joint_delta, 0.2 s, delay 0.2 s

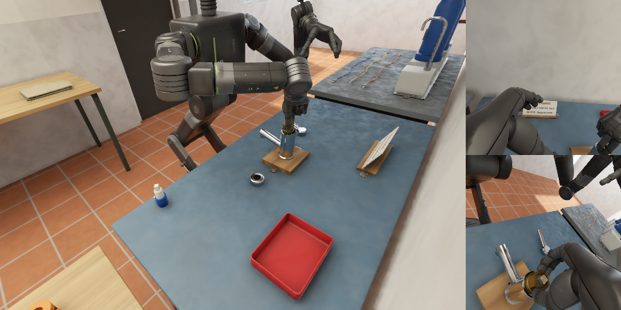R joints 93 41 -95 87 127 -72 -74, 453 -128 153, 0 1 -100, -38 92 1, 26, tips 14 27 124, 23 68 125, 7 68 125, -10 43 56, -22 41 51. L joints 42 32 -8 138 52 -95 76, 422 126 321, 21 -71 -67, -98 -18 -11, 96, tips 15 12 123, 21 -106 124, 4 -106 125, -13 -107 122, -28 -104 102. Torso joints 290. Base. Camera 762 -755 546, -54 59 -60, 77 64 -7

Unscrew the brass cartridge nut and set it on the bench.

R567504511478536453539485t503520494i499488497m499489496r499500501l500500500 L501500500500500499500500 B500500500
